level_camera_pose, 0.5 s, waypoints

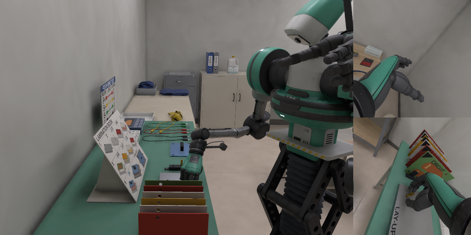R 74 580 1059, -11 99 -5, -22 -7 -97, 27, tips 15 26 124, 23 68 125, 6 68 125, -10 40 66, -22 39 60. L 206 38 484, -93 29 -24, -22 8 97, 96, tips 15 12 123, 21 -106 124, 4 -106 125, -13 -107 122, -28 -104 102. Base. Camera 623, 0 26 96, 100 -2 0
R518645515489599495478493403027t500500500i500500500m500500500r500500500l500500500 L552509371407529476478508597096t500500500i500500500m500500500r500500500l500500500 B500500500

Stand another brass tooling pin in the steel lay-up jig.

R518635519489599495478493403027t500501500m500501500l501500500
